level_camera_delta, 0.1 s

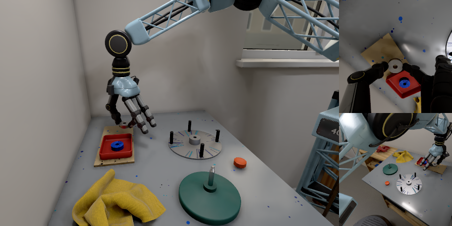R -165 295 622, -1 100 0, 90 1 -43, 35, tips 0 -31 176, 30 109 170, 0 28 177, -30 111 168. Camera 361, 1 38 92, 100 -3 0

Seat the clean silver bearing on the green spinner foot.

R534480462500500500485t500513496i500498501m500480493r500492505
